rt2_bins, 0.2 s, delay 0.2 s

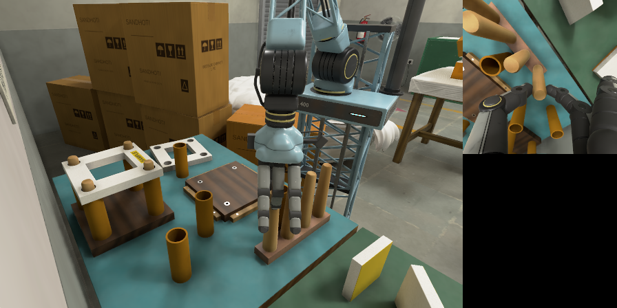R 720 115 1072, 4 4 -100, 83 56 6, 22, tips 0 -25 176, 30 117 164, 0 20 178, -30 117 164. Base. Camera 1185 343 1453, -70 -53 -47, -60 80 0

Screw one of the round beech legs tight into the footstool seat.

0 127 123 146 128 128 139 244 128 128 128 128 125 130 128 128 128 128 125 130 128 128 128
